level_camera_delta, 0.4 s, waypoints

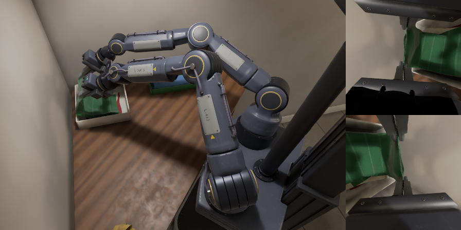R -353 723 771, -75 65 -12, -63 -76 -16, 2. L -328 725 667, -78 62 12, 63 76 17, 2. Base. Camera 889, 3 78 62, 100 -4 0

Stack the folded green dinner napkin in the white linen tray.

R556569514505500482501 L560568515504500482501 B500500500
